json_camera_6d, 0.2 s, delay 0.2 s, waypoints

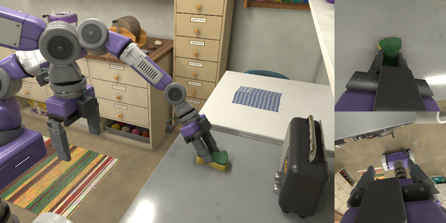R -197 67 591, 0 87 50, -40 46 -80, 94. L 139 136 821, 51 86 6, -56 38 -74, 39. Camera 553, 0 -87 -50
{"right": {"position": [-0.197, 0.067, 0.591], "rotation": [0.918, 0.201, -0.343, -0.397, 0.457, -0.796], "gripper": 0.094}, "left": {"position": [0.139, 0.136, 0.821], "rotation": [0.655, -0.341, -0.674, -0.560, 0.380, -0.736], "gripper": 0.039}}

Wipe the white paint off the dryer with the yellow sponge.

{"right": {"position": [-0.196, 0.067, 0.591], "rotation": [0.918, 0.202, -0.342, -0.397, 0.458, -0.795], "gripper": 0.094}, "left": {"position": [0.109, 0.163, 0.782], "rotation": [0.659, -0.339, -0.672, -0.561, 0.373, -0.739], "gripper": 0.037}}
